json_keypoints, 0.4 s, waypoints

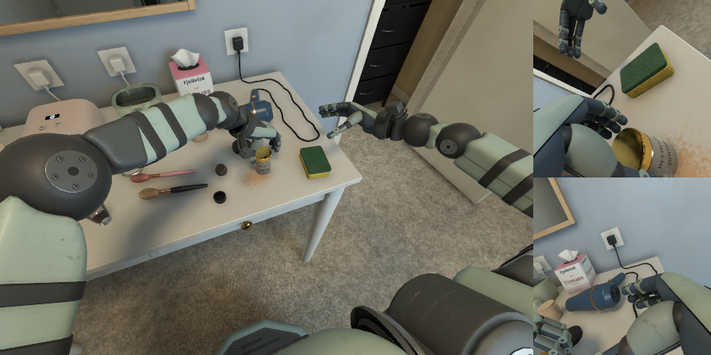R 519 -343 141, 29 89 -34, 95 -31 -1, 81, tips 12 -10 103, 18 89 104, 3 89 105, -11 90 102. L 538 -184 67, 1 0 -100, -25 97 0, 59, tips 13 -3 105, 17 -75 106, 3 -74 105, -10 -76 102. Camera 124 -30 542, 57 -22 -80, -36 -93 0
{"right": {"points": [484.4, -450.2, 182.0, 471.3, -327.3, 141.4, 567.0, -358.5, 140.5], "thumb": [12.4, -10.5, 103.2], "index": [17.7, 88.8, 104.3], "middle": [3.3, 89.4, 105.3], "ring": [-10.7, 90.2, 102.2]}, "left": {"points": [537.0, -184.5, 186.6, 528.2, -146.0, 66.5, 548.1, -222.8, 66.7], "thumb": [12.7, -2.6, 104.6], "index": [17.4, -74.7, 105.5], "middle": [3.4, -74.5, 105.5], "ring": [-10.2, -75.7, 102.2]}}

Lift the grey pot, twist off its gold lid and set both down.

{"right": {"thumb": [12.5, -10.2, 103.6], "index": [17.6, 89.0, 104.7], "middle": [3.1, 89.1, 105.6], "ring": [-10.5, 89.4, 102.2]}, "left": {"points": [536.8, -184.6, 185.7, 528.9, -149.6, 65.6, 547.0, -219.5, 65.8], "thumb": [12.7, -7.2, 104.6], "index": [17.4, -70.7, 105.5], "middle": [3.4, -70.4, 105.5], "ring": [-10.2, -72.2, 102.2]}}
